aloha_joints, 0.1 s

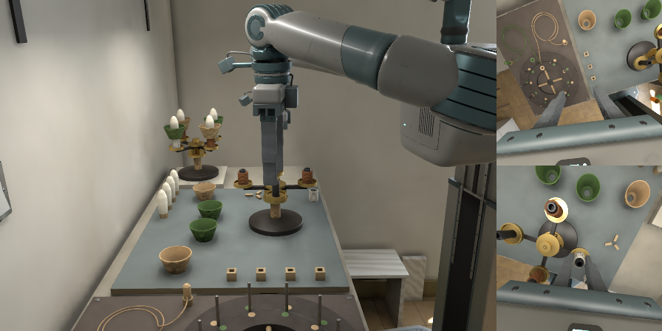R joints 103 33 -102 121 -83 81 -95, 500 -119 165, 0 0 -100, 0 -100 0, 28. L joints 103 49 -84 100 -78 104 -148, 594 299 295, 0 0 -100, -36 -93 0, 70. Torso joints 740. Base. Camera 760 1056 564, -15 -94 -31, -99 16 -3
[1.803, 0.850, -1.472, 1.745, -1.368, 1.809, -2.587, 0.54, 1.805, 0.583, -1.777, 2.108, -1.445, 1.407, -1.650, 0.22, 0.740, 0.000, 0.000, 0.000]

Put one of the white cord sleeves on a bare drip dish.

[1.803, 0.850, -1.471, 1.744, -1.368, 1.809, -2.587, 0.54, 1.804, 0.583, -1.778, 2.107, -1.446, 1.407, -1.650, 0.32, 0.740, 0.000, 0.000, 0.000]
